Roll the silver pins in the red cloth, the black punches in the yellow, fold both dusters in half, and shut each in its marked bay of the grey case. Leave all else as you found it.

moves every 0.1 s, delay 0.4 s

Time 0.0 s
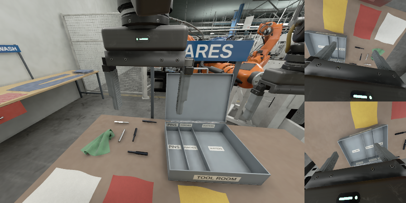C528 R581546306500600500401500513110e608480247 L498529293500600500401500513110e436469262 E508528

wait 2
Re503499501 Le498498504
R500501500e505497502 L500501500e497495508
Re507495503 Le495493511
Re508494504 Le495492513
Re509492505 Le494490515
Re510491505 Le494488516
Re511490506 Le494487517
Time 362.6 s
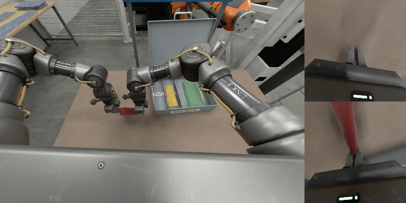C558 R484653324500600501504500600005e539558324 L443653326500600500505500600007e391551322 E502558

R506477504499503499500e504475501 L506477507500503500500
R507482502500506500500 L507482511500506500500
R507488501500510501500 L508487515500510500500
R506493499500512500500e506493501 L509493516499513500500
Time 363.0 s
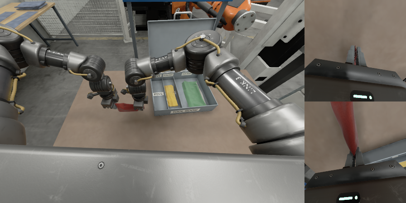C558 R484642325500600500507500600005e540548325 L444642328500600500508500600007e392542322 E502558

R506495499500513500500e504489500 L510495517500513500500
R505496498500514500500e503493500 L511496518500513500500
R506497499500514500500e505498501 L512497518500514500500
R507499500500514500500e505501501 L514498518500514500500
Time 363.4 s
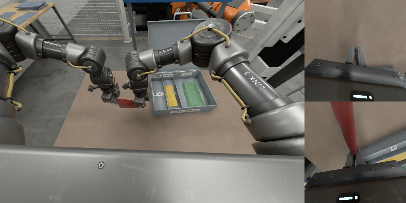C558 R487637325500600500520500598005e543544325 L447637333500600500521500598007e395538323 E502558

R507499501500514500500 L515499519500514500500
R506499502500514500500 L515499520501514500500
R505499502500514500500 L515499519501514500500
R505499501500514500500e505498501 L515499517500514500500
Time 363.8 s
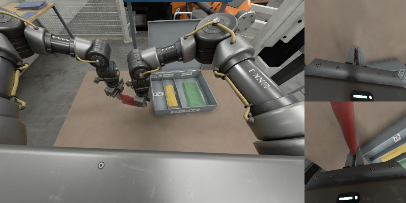C558 R489636325500600500539500592005e545542326 L452635341500600500540501592007e401537326 E502558

R505499501500514500500e503492500 L516499517500513500500
R504499502500514500500e503493500 L517499517500513500500
R504499503500514500500e505498501 L517499517500514500500
R503499503500513500500 L517499517501514500500
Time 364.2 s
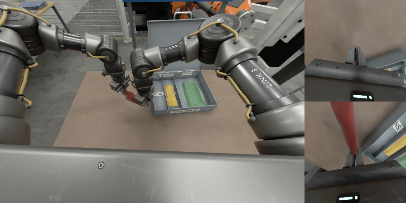C558 R492635326500600500557500582005e547542326 L458635349499600500558500581007e409536329 E502558

R503499503500514500500 L517499517501514500500
R503499503500514500500 L517499516500513500500
R503498504500514500500 L518498516500513500500
R502498505500514500500 L519498516500514500500
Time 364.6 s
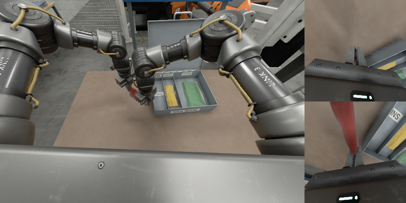C558 R493635327500600500573500569005e549541326 L466635356499600500573500568007e419536331 E502558

R502499505500514500500e502496500 L519499515500514500500
R502499505500514500500e500490499 L519499514501514500500
R501499505501514500500e499492499 L519499514501514500500
R500499506501514500500 L519498514501513500500
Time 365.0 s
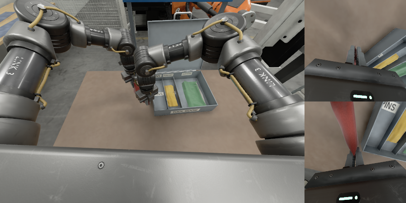C558 R494635329500600500585500552005e550542327 L473635363499600500585501552007e429536332 E502558

R501499506500513500500 L519499512500513500500
R501499504500508501500 L512499508500508500500
hold
hold
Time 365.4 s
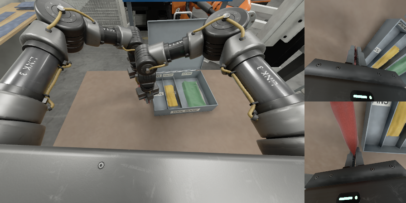C558 R495635331500600500594499534005e550540327 L481635369499600500594501534007e440537332 E502558

hold
hold
hold
hold
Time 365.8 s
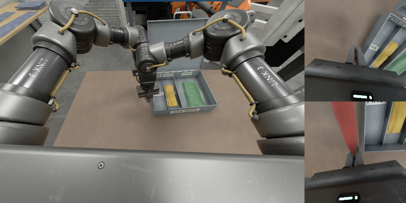C558 R495634332500600500596500527005e550540327 L484635371499600500596501527007e444537332 E502558

B502500495
B507500481
L501499500 B513500463
R503500502 B517499451
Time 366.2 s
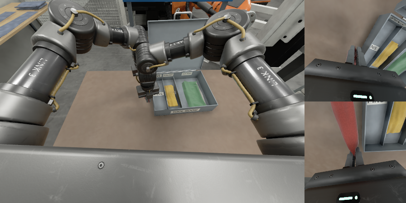C558 R495634332500600500596500527005e550540327 L484635371499600500596501527007e444537332 E502558

R504501503499501500500 L504501502 B517499449
R503500501 B514499459
L499498498500501500500 B509500476
hold
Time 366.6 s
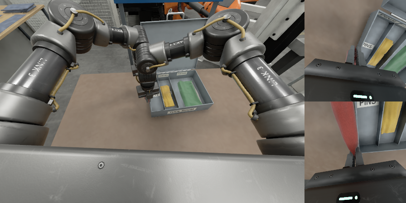C558 R495634333500600501596500527005e552540327 L485634372500600501596500527007e445537333 E502558

R495498496 L495498497
L497499498
hold
hold
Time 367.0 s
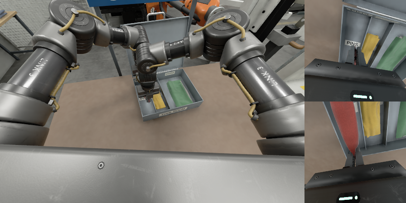C558 R495635332500600500596500527005e550540326 L484635371499600500597501526007e444537331 E502558

L501499500500499500500
hold
hold
hold
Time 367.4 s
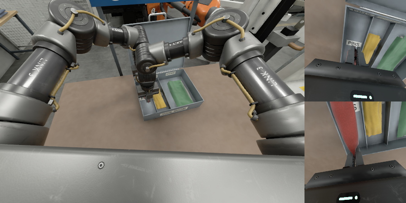C558 R495635332500600500596500527005e550540326 L484635371499600500597501526007e444537332 E502558

L501500501
L501500500
hold
hold
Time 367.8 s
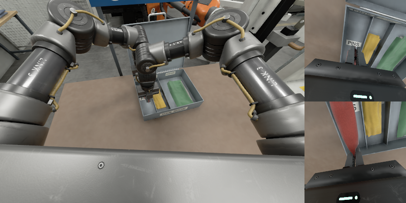C558 R495634332500600500596500527005e551540327 L484634371500600500596500527007e444537332 E502558

hold
hold
hold
R500510500 L500510500
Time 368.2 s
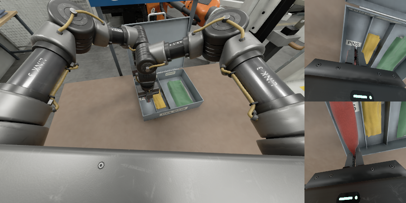C558 R495635332500600500596500527005e550540327 L484635371500600500596500527007e444537332 E502558

R499521499 L499520499
R498526499 L498526499
R498525500 L498525501
R499525500 L499525500
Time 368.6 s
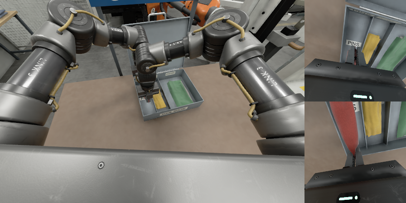C558 R495636332500600500596500527005e550541327 L484636371500600500596500527007e444538332 E502558

R499524499 L500525499
R499523499 L500524499e501524500
R499522499 L499522499
R499519500 L498519499
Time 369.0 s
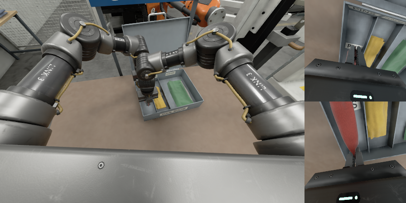C558 R494647332500600500596500527005e548550327 L483647371500600500596500527007e445546333 E502558

R499515500 L499515500
R500514499 L500514499
R501513499 L501513500
R502512500 L501512500
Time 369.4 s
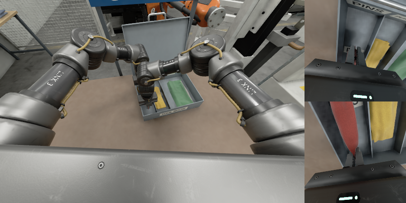C558 R494657332500600500596500527005e546557326 L483657371500600500596500527007e446555333 E502558

R502509501 L502509501
R502508501 L502508500
R502508500 L503508500
R502507500 L503507500e502511497
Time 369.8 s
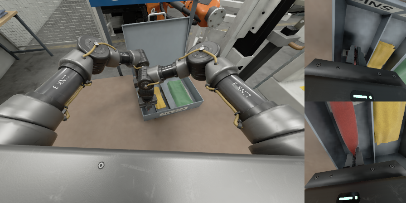C558 R494662332500600500596500527005e545561326 L483662371500600500596500527007e448560332 E502558

R503506501 L502507500
R502504501 L501505500
hold
hold
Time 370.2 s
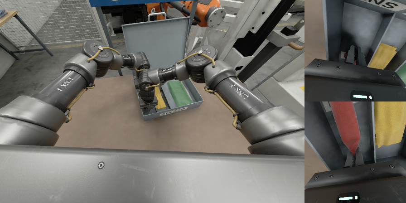C558 R495666332500600500596500527005e546564325 L484666371500600500596500527007e450563331 E502558

hold
hold
R500500500500500500513 L499501500500500499511
R500501500500500500527 L499501500500500499525
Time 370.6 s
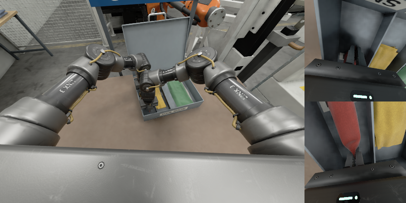C558 R495667332500600500596500527005e546564325 L485667371500600500596500527007e450565331 E502558

hold
R499500499
L500499499
R500499499500500500514 L500499499500500500514
R500500500
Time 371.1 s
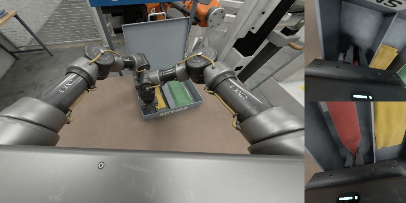C558 R495667332500600500596500527014e546565325 L484667371500600500596500527027e449565331 E502558

L499500500
R499500500
R499499499500500500510 L500500500500500500510
hold
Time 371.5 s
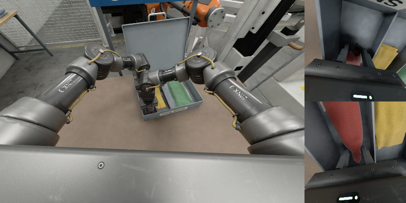C558 R495667332500600500596500527046e546564325 L484667371500600500596500527046e449565331 E502558

R500498499 L500498500
R501494497 L499494502
R502490494 L498489504
R503485492 L498484506
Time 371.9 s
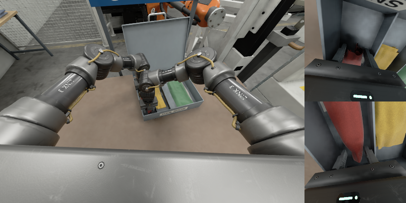C558 R495667332500600500596500527056e546564325 L484667371500600500596499527056e449565331 E502558

R503480492 L499480506
R502474492 L499474505
R501470494e506476502 L498470504
R501467496500500500500e503473503 L498467503
